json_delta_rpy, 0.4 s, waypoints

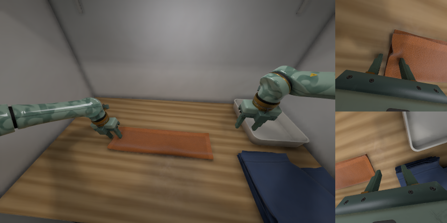R 540 -290 934, 9 0 -100, -10 -99 -1, 55. L 547 309 798, 8 -16 -98, -5 -99 16, 45. Base. Head 5 41. Camera 179 6 1309, 75 6 -66, 8 -100 0

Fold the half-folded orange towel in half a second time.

{"right": {"position": {"x": -0.6, "y": 1.0, "z": 0.4}, "rotation": {"roll": 0.0, "pitch": 0.0, "yaw": -0.1}}, "left": {"position": {"x": 0.2, "y": -2.0, "z": -4.0}, "rotation": {"roll": -0.3, "pitch": 0.2, "yaw": -0.1}, "grip": 0.35}, "base": {"forward": 0.4, "left": 0.0, "turn_left": 0.0}}
